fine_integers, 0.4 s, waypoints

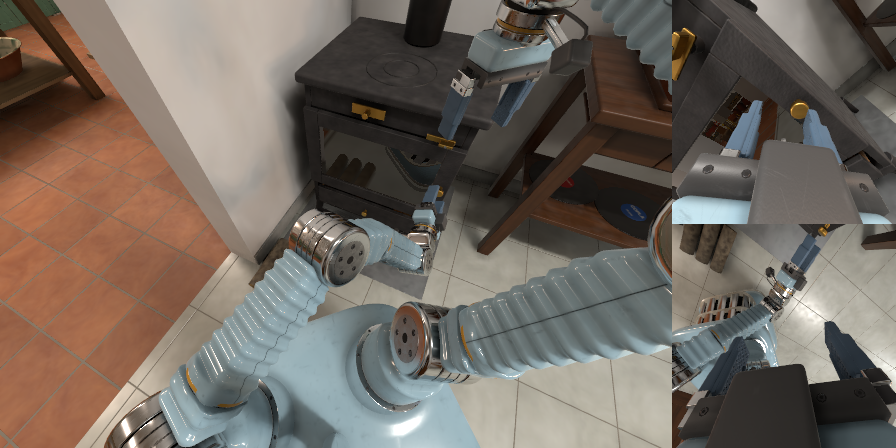R 317 -362 815, 0 0 -100, 0 -100 0, 94. L 404 -461 491, 71 -70 1, -36 -37 -86, 52. Camera 39 -26 1068, 53 -19 -82, -33 -94 0
31673,-36213,81491,-31399,-3,24,9400,40447,-46099,49141,-12900,16523,-20929,5186

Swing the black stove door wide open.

31681,-36204,81485,-31404,-3,16,9400,43038,-49250,46552,-13607,16413,-21298,4386
